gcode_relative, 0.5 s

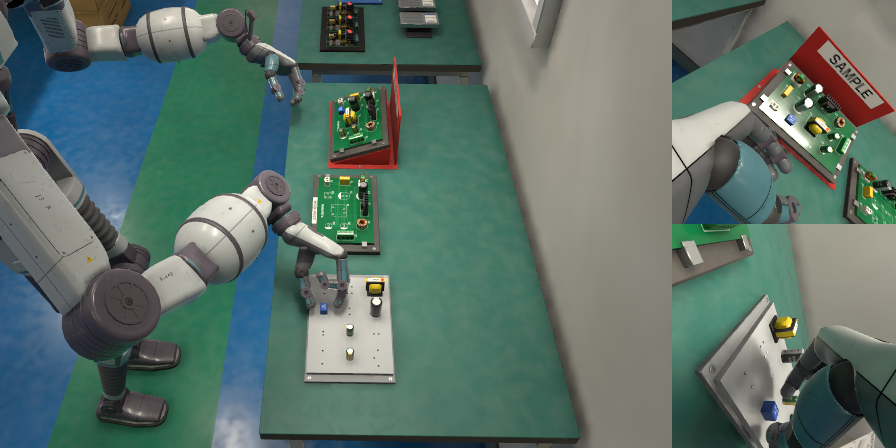R 624 -221 47, 6 -71 -71, 100 3 6, 20, tips 22 30 153, 23 86 155, 9 55 93. L 492 426 101, 27 -87 -41, -78 -45 44, 30, tips 22 -33 153, 30 -83 154, 6 -83 154. Base. Camera 669 -1013 1122, -2 69 -73, 100 4 1

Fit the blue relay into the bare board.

T1 G91 G1 X-0.4 Y-0.5 Z-10.0 A0.0 B0.0 C0.0 S20.0
T2 G91 G1 X0.0 Y0.0 Z0.0 A0.0 B0.0 C0.0 S30.2
